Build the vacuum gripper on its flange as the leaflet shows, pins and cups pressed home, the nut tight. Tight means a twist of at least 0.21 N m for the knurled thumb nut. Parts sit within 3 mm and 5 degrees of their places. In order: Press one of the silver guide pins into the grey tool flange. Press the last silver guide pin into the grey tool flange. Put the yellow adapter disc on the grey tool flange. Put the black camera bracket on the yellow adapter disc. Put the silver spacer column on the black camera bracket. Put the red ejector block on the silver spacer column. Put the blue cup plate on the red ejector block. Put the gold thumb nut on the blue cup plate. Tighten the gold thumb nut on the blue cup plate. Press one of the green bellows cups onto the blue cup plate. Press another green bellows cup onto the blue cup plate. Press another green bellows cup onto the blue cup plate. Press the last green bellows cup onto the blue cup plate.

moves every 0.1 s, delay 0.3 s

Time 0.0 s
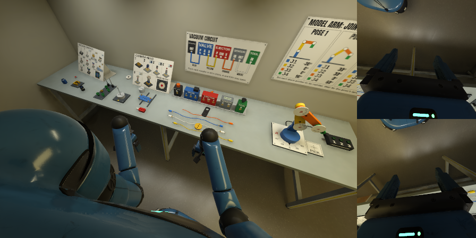C550 R534689335500600500410500543094e548647258 L430689352500600500410500543094e453654279

hold
B501501500
B503504501
B506509502
B510514502
B513518502
B516522503
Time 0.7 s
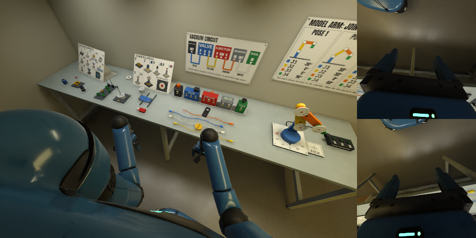C550 R534689335500600500410500543094e548647258 L429689353500600500410500543094e453654280

B519526505
B522530505
B524534505
B526538506
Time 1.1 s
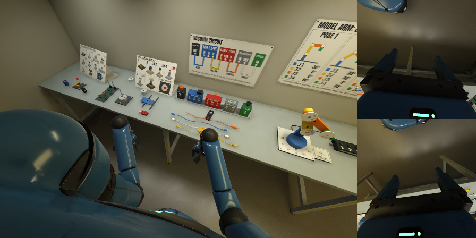C550 R534689335500600500410500543094e549647256 L429689352500600500410500543094e454654278

R499500501 B529541507
B531543507
B533546507
B534549508
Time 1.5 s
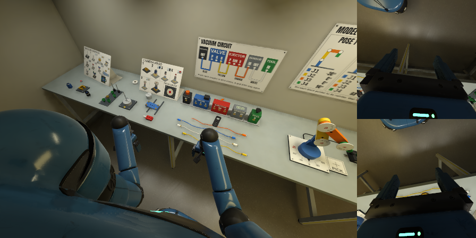C550 R534689335500600500410500543094e547647258 L429689352500600500410500543094e453654280

B536550508
B537552508
B538553508
B538554509
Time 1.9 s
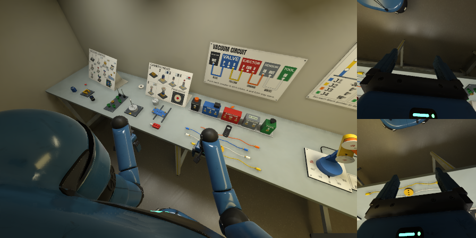C550 R534689335500600500410500543094e549647254 L429689352500600500410500543094e455654277

B539555509
B539556509
B539555509
B539554509
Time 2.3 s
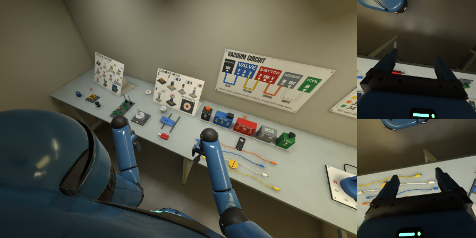C550 R534689335500600500410500543094e548647258 L429689352500600500410500543094e453654280

B538553508
B537552508
B536551508
L500499499 B534549508
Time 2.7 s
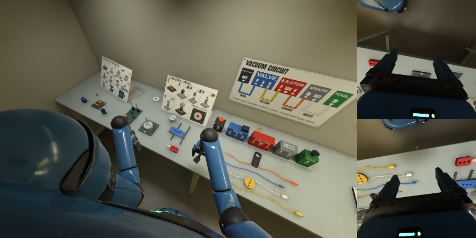C550 R534689334500600500410500543094e550647254 L430689352500600500410500543094e455654276

B532546508
B531543507
B530541506
B527538506
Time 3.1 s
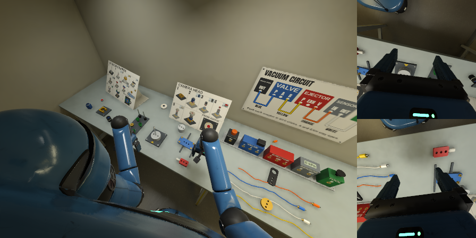C550 R534689334500600500410500543094e548647257 L430689352500600500410500543094e453654279

B524534506
B521530505
B519526504
B516522503
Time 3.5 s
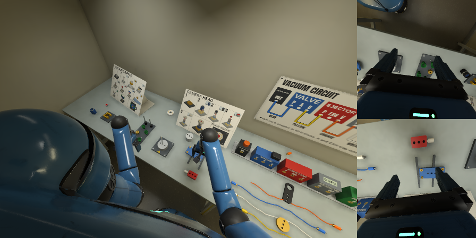C550 R534689334500600500410500543094e549647255 L430689352500600500410500543094e454654277

B513518503
B510514502
B507509502
B503505501
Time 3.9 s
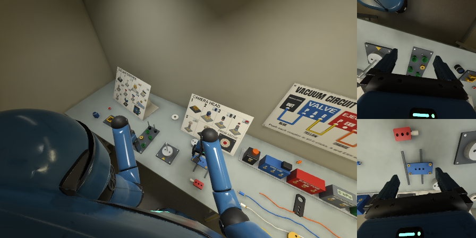C550 R534689334500600500410500543094e548647257 L430689352500600500410500543094e453654279

hold
hold
hold
hold
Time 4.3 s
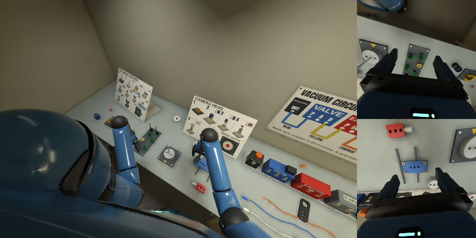C550 R534689334500600500410500543094e548647257 L430689352500600500410500543094e453654279

hold
hold
R506501495499500500500 L504500507500503500460
R514502486498500501500 L510500515500506500460
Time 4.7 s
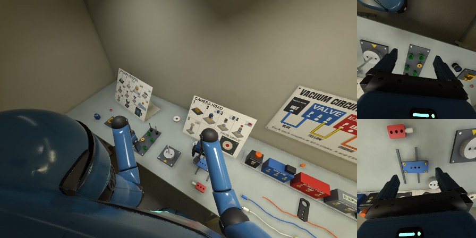C550 R534689335500600500410500543094e548647258 L429689352500600500410500543094e453654280

R526505476497500502500 L517501526500510500460
R536507468496499502500 L524502537500514500460
R544508463495499502500 L530502546500517500460
R547509460496500502500 L532503551500519500467
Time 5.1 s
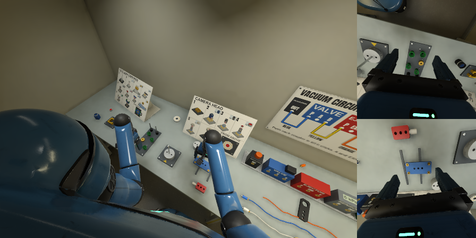C550 R538690331499600498410500543094e549648255 L433690357500600500413500548083e453654282

R548510459497500502500 L533503553501519500500
R548510458 L532502551501519499500
R548509458499499500500 L530502547501518499500
R549509457498499499500 L526502541501515500500
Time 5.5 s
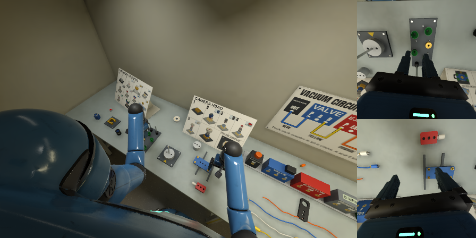C550 R557694314495600492409499542094e555652243 L445691378500600499428500570028e453649298

R549509457497500499500 L517504527501510500500
R549509458496500499500 L509507515501506500500
R549509458495499499500 L503506506
R550509457494499499500
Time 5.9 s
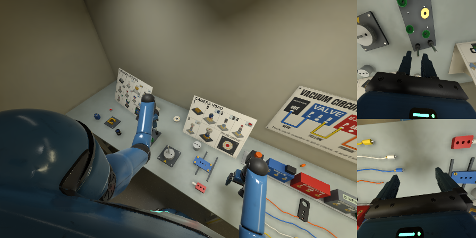C550 R582698293494599490409499542094e557655226 L458693398500600499449500586028e458639318

R550509456493500499500 L499500500
R549509456492500499500
R549509457491500500500
R550509457490500502500
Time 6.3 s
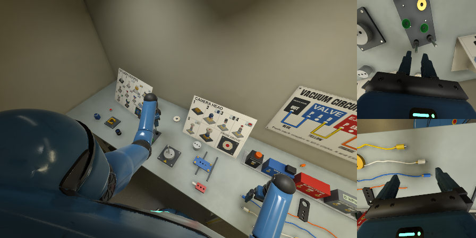C550 R601702277494598483409502541094e557655223 L459694400500600500451500587028e458638320

R549508456489499503500
R548507457489499504500
R544507460490500506500
R539506465491500507500
